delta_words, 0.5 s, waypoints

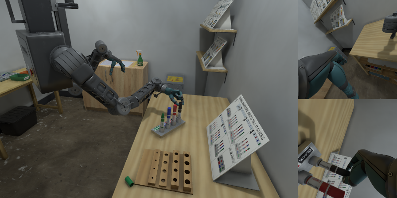R 213 513 971, 32 34 -88, 94 1 34, 9, tips 14 29 124, 15 62 125, 7 45 63, -10 42 56. L -230 399 1249, 0 100 0, -76 0 -65, 96, tips 15 12 123, 21 -106 124, 4 -106 125, -13 -107 122. Camera 669, 1 44 90, 100 -2 0

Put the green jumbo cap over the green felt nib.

R down 1 tipnear 1 cw 1 open 12t500492500i500510500m500500506r500499505 L right 0 tipaway 0
